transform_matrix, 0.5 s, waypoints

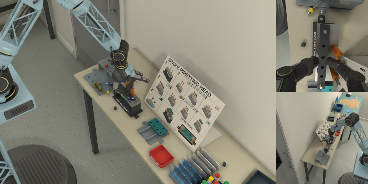R 618 -214 121, 8 0 -100, 100 2 8, 14, tips 0 -19 175, 30 124 157, 0 19 179, -30 125 157. Base. Camera -86 -1351 1509, 39 57 -72, 82 -57 0
matrix: -0.017 0.997 0.078 0.618 1.000 0.017 -0.001 -0.214 -0.003 0.078 -0.997 0.121; gripper: 0.014; thumb: 0.000 -0.019 0.175; index: 0.030 0.124 0.157; middle: 0.000 0.019 0.179; ring: -0.030 0.125 0.157
base: 0.000 0.000 0.000

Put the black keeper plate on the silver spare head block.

matrix: -0.016 0.997 0.074 0.618 1.000 0.016 0.005 -0.214 0.004 0.074 -0.997 0.117; gripper: 0.025; thumb: 0.000 -0.029 0.175; middle: 0.000 0.026 0.179
